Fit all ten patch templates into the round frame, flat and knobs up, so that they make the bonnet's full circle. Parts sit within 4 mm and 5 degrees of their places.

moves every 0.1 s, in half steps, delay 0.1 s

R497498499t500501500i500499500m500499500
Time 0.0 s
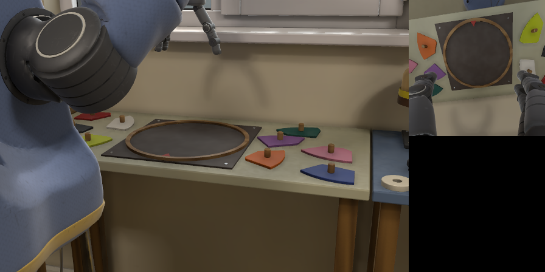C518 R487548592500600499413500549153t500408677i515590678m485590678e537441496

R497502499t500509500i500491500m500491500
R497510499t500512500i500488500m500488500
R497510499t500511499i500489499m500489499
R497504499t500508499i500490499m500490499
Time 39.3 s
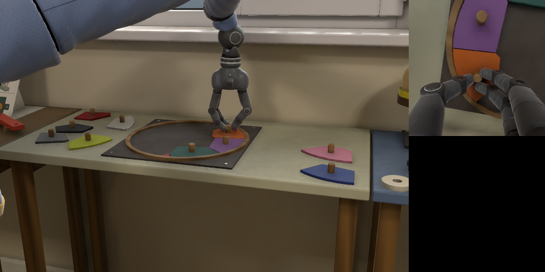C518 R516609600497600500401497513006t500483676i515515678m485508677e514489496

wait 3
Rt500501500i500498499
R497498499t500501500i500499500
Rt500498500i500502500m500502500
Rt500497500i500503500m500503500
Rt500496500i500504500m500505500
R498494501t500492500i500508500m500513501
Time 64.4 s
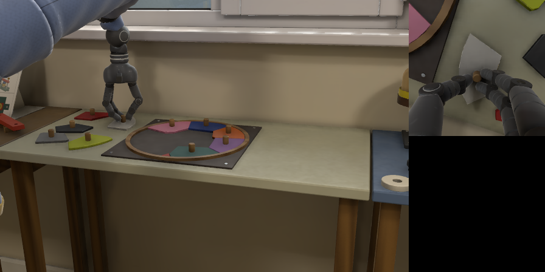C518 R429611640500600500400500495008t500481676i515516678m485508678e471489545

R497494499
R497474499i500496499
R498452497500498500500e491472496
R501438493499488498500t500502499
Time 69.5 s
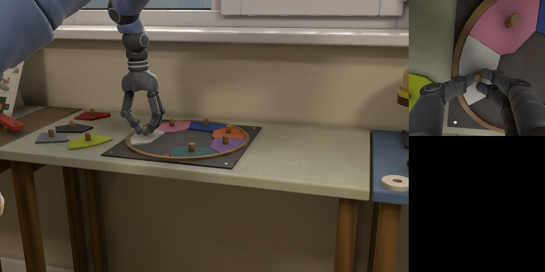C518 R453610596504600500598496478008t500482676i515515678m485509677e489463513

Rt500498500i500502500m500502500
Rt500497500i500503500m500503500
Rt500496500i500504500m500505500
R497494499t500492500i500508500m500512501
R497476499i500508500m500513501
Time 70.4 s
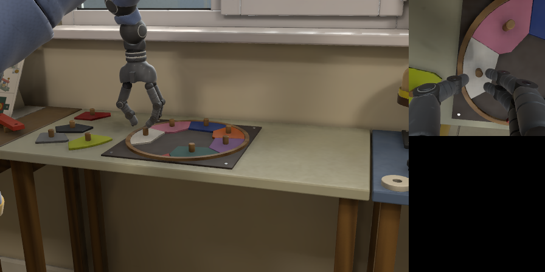C518 R450601597504600500598496478030t500473676i515526678m485525678e487458511

R416484538499500503500e458500547
R401496545e450506558
R397496545e448510562
R396498543501498502500e446514563
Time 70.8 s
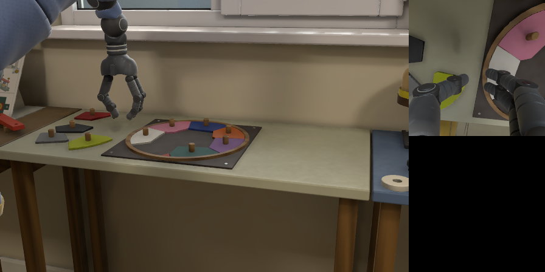C518 R431599605503600500598497478031t500473676i515526678m485526678e476458522

R395498546e444514559
R397498545e441516559
R394498544499500503500e439518558
R398498544
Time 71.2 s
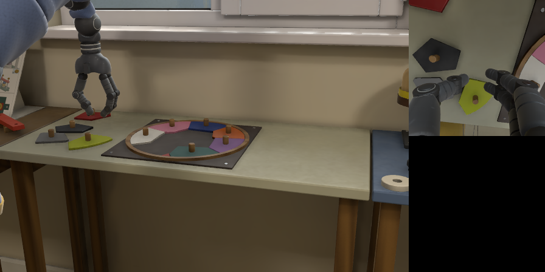C518 R409599615502600500598498479031t500473676i515526678m485526678e463460534

R402498542
R417500536501498502500
R433502529502498503500
R459508516
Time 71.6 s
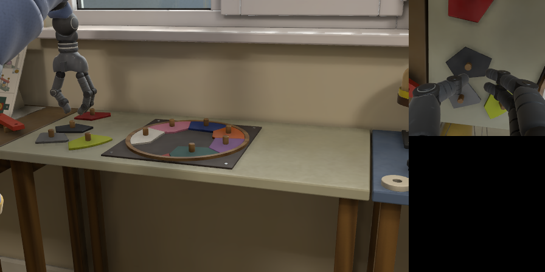C518 R392599622501600499598499480031t500473676i515526678m485526678e451464543

R479510507
R494506501501500502500
hold
hold
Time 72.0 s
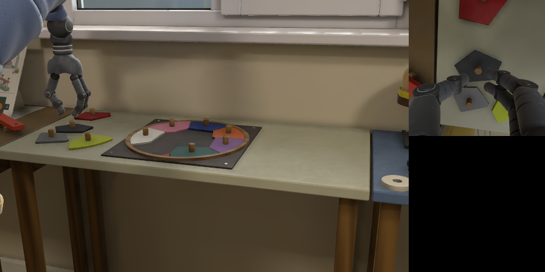C518 R389601624500600500598500480031t500473676i515526678m485526678e450465545

hold
R497498499
R497500499t500504500i500495500m500495500
R497512499t500505500i500494500m500494500
R499526498i500494500m500494500
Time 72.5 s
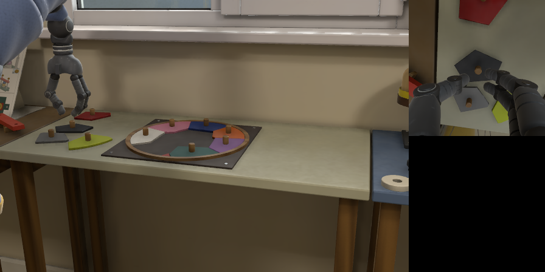C518 R389602624500600500598500480024t500476676i515523679m485522678e450466545

R499534498t500505500i500494499m500494499
R500534500t500505500i500494499m500494499
R498526501t500505500i500494500m500495500
R497518499t500505500m500496500
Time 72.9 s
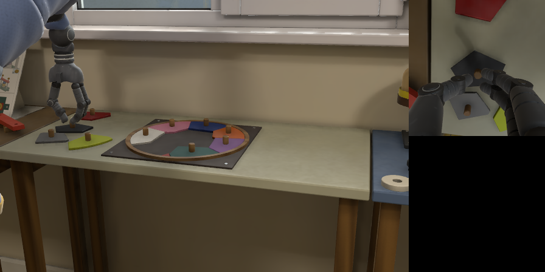C518 R389609624500600500598500480012t500482676i515516678m485515678e450471548

R496510498t500502500i500499500m500496500
R498506497t500499500i500501500m500495500
R499502498
Rm500495500
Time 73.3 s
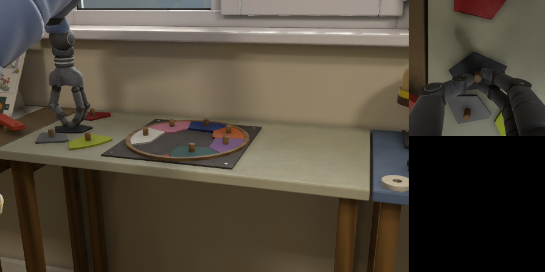C518 R389611624500600500598500480010t500482677i515516679m485511678e450472548

Rt500502499i500498499m500500499
Rt500505499i500496499m500499499
hold
Rt500503499
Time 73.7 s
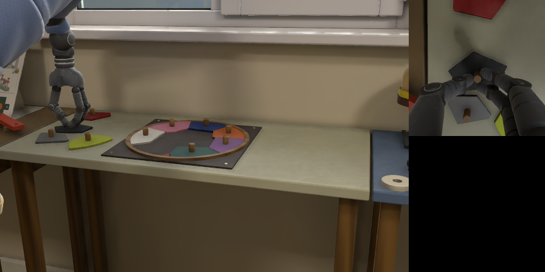C518 R389611624500600500598500480007t500483676i515516678m485509677e450472548

R497494499
R497476499
R499456498500502500500i500496498
R507442496500508500500
